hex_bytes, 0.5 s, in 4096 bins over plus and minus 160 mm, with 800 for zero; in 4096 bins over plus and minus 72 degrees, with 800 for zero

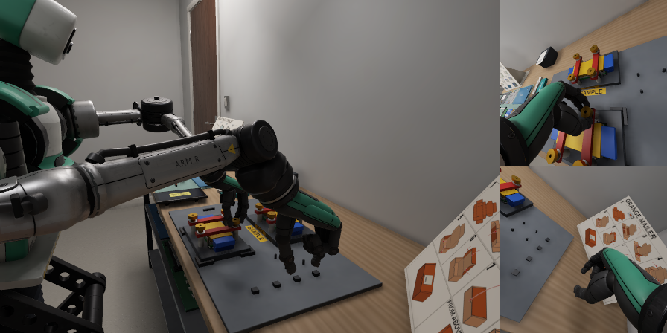R 86 254 425, 2 100 1, 91 -2 41, 17, tips 15 24 124, 15 69 126, 6 44 74, -10 40 66, -21 39 60. L -39 320 740, 1 100 0, -58 0 -82, 18, tips 15 -29 124, 24 -63 126, 6 -61 125, -10 -41 65, -21 -39 59. Base. Camera 400, 0 23 97, 100 -1 0

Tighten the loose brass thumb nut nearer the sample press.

800800800800800800D2080080080080080080080080080080080080080080080080F7F17FE8077FEAECFD480E76C7B47F284D7DC8018357E18018027CC80C7F27D4800800800
